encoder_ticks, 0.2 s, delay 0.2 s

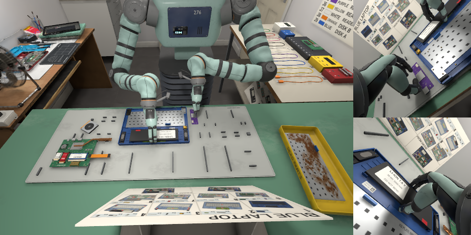R joints 28 27 -28 111 38 -97 69, 506 -156 27, 8 -1 -100, 100 3 8, 58, tips 13 3 104, 18 74 105, 3 73 106. L joints 56 29 -73 123 63 -129 139, 377 21 38, 1 0 -100, -100 -1 -1, 12, tips 14 -22 91, 15 -56 92, 5 -37 62. Torso joints 241. Base. Camera 928 -59 581, -68 -1 -73, 1 100 -1
2363,2356,1733,3315,2476,945,2834,58,13,3,104,18,74,105,3,73,106,2682,2375,1221,3453,2766,575,3628,12,14,-22,91,15,-56,92,5,-37,62,241,0,0,2048

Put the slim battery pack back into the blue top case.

2367,2354,1738,3319,2484,932,2836,63,13,3,104,18,75,105,4,81,106,2682,2375,1221,3452,2766,575,3628,12,14,-21,91,15,-57,92,5,-37,62,241,0,0,2048
